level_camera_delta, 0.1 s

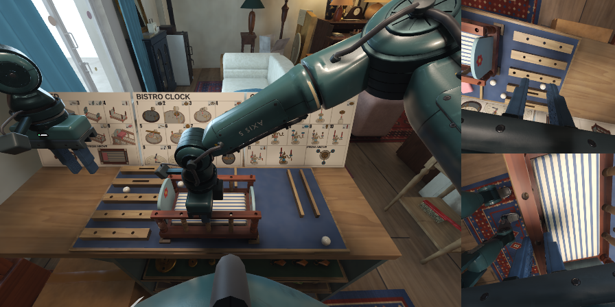R -61 414 245, 0 100 0, 0 0 100, 17. L -329 294 288, 0 100 0, -100 0 0, 28. Base. Head 0 41. Camera 560, 0 66 75, 100 0 0

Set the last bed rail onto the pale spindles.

R500505500500500500483 L500500500 B500500500 E499499
